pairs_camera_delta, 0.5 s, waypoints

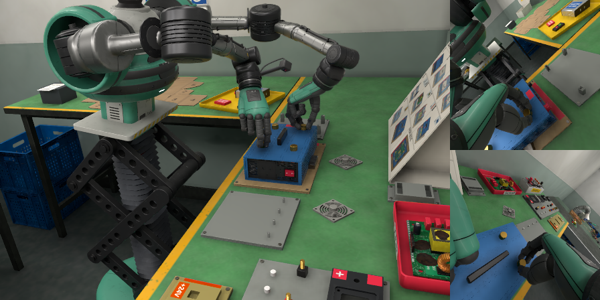R 96 -24 1016, 9 91 40, 8 39 -92, 8, tips 14 34 124, 24 57 126, 5 58 124, -10 43 56, -22 42 51. L 222 -72 1104, 9 91 41, 87 14 -48, 9, tips 15 -34 124, 24 -57 125, 7 -60 125, -10 -43 56, -22 -42 51. Base. Camera 492, -8 -91 -41

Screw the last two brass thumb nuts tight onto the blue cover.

R: position x=+0 y=+1 z=-2 rotation rx=+0.0 ry=-0.2 rz=+0.3 grip=+2 thumb thumb_x=+0 thumb_y=-1 thumb_z=+0 index index_x=+0 index_y=+1 index_z=+0 middle middle_x=+0 middle_y=+1 middle_z=+0 ring ring_x=+1 ring_y=-1 ring_z=+0 little little_x=+1 little_y=-1 little_z=+1 | L: position x=+0 y=-1 z=+0 rotation rx=-0.1 ry=-0.2 rz=-0.2 grip=+2 thumb thumb_x=+0 thumb_y=+2 thumb_z=+0 index index_x=+0 index_y=-1 index_z=+0 middle middle_x=+0 middle_y=-1 middle_z=+0 ring ring_x=+0 ring_y=+0 ring_z=+0 little little_x=+1 little_y=+1 little_z=+1 | base forward=+1 left=+0 turn_left=+0.0
